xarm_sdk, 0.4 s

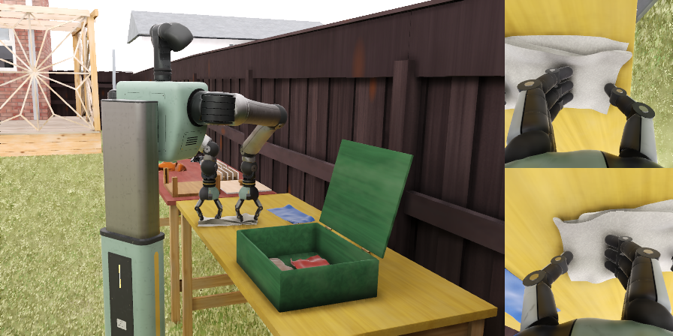R 541 -59 24, 0 1 -100, -59 81 1, 48, tips 0 -34 145, 23 32 147, 0 32 147, -23 32 147. L 433 86 23, -1 0 -100, -60 80 1, 48, tips 0 33 145, 23 -32 147, 0 -32 147, -23 -32 147. Base. Camera -1222 -1206 634, 83 53 -18, 54 -84 1
right.set_servo_cartesian([540.6, -58.8, 23.5, 179.7, 0.3, -143.8])
right.set_gripper_position(325)
right.move_thumb(0.0, -33.9, 145.1)
right.move_index(23.0, 32.3, 146.7)
right.move_middle(0.0, 32.1, 146.8)
right.move_ring(-23.0, 32.5, 146.7)
left.set_servo_cartesian([432.8, 86.0, 23.4, 179.6, -0.2, -143.3])
left.set_gripper_position(322)
left.move_thumb(0.0, 33.5, 144.9)
left.move_index(23.0, -32.2, 146.6)
left.move_middle(0.0, -32.0, 147.0)
left.move_ring(-23.0, -32.4, 146.8)
base.move(0.0, 0.0, 0.0)

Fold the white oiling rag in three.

right.set_servo_cartesian([540.3, -58.8, 21.7, 179.8, 0.3, -143.8])
right.set_gripper_position(323)
right.move_thumb(0.0, -33.5, 145.0)
right.move_index(23.0, 32.5, 146.7)
right.move_middle(0.0, 31.8, 146.8)
right.move_ring(-23.0, 32.2, 146.7)
left.set_servo_cartesian([432.0, 87.1, 21.5, 179.7, -0.2, -143.3])
left.set_gripper_position(321)
left.move_thumb(0.0, 32.5, 144.9)
left.move_index(23.0, -32.2, 146.5)
left.move_middle(0.0, -31.7, 146.9)
left.move_ring(-23.0, -32.4, 146.7)
base.move(0.0, 0.1, 0.0)
